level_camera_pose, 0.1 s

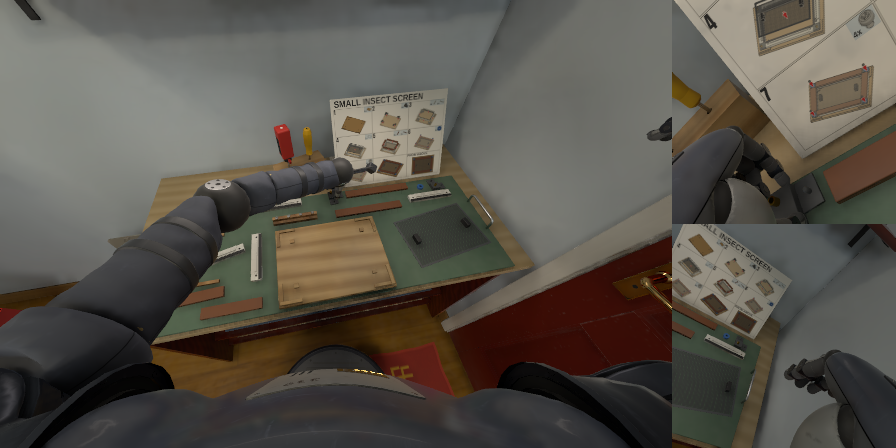R 444 177 218, 0 100 0, 0 0 100, 96, tips 15 -12 123, 21 106 124, 4 106 125, -13 107 122, -28 104 102. L -3 607 564, 0 100 0, 27 0 -96, 14, tips 15 -27 124, 15 -69 125, 6 -44 74, -10 -40 66, -21 -39 59. Base. Head 0 55. Camera 1456, 0 82 57, 100 0 0
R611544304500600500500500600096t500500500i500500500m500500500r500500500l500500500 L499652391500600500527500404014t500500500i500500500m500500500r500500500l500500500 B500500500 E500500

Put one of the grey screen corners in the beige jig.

L499648391500600500527500404000t500490497i501509498m500500497r500500497l501500497
